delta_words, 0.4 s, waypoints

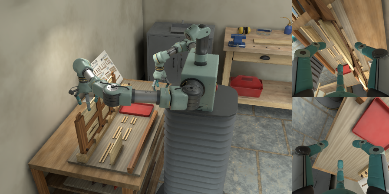R 73 1036 1757, 0 100 0, -97 0 26, 72, tips 0 -44 147, 38 22 146, -38 22 147. L -350 878 1333, 0 100 0, -97 0 26, 84, tips 0 50 147, 43 -25 147, -44 -26 147. Base. Camera 2012, -1 53 85, 100 3 0

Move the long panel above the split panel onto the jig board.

R right 0 tipaway 0 close 1t500500501i500500500m500499500 L left 10 down 42 away 2 tipaway 0 open 1t500500500i500500500m500500500 B500500500
